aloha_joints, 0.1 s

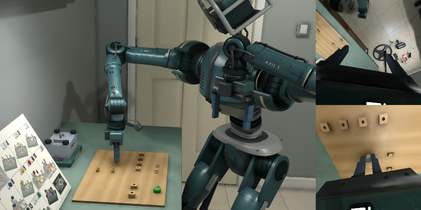R joints 97 46 -125 110 84 -61 98, 409 -217 37, 0 -1 -100, 55 83 -1, 18. L joints 110 67 -79 130 115 -106 68, 308 248 314, 0 0 -100, 0 100 0, 110. Torso joints 363. Base. Camera 1094 943 671, -58 -76 -30, -80 59 3
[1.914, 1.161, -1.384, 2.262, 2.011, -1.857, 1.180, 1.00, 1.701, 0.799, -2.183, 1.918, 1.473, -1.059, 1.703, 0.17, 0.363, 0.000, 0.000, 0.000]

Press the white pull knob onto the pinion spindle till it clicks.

[1.914, 1.161, -1.384, 2.262, 2.011, -1.857, 1.180, 1.00, 1.782, 0.838, -2.140, 1.968, 1.544, -1.146, 1.681, 0.00, 0.363, 0.000, 0.000, 0.000]
